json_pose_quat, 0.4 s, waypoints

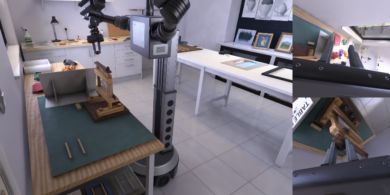R 418 -110 418, 2 38 -92, -89 43 16, 23. L 552 282 716, 60 -62 -51, 1 -63 78, 38. Base. Camera 712 1338 736, -39 -81 -43, -90 43 1
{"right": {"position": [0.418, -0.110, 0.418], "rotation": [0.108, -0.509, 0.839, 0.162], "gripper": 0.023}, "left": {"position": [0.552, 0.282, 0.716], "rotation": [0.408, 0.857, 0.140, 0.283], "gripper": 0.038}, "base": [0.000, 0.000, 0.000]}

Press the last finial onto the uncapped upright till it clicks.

{"right": {"position": [0.438, -0.068, 0.405], "rotation": [0.142, -0.534, 0.828, 0.096], "gripper": 0.000}, "left": {"position": [0.551, 0.282, 0.716]}}
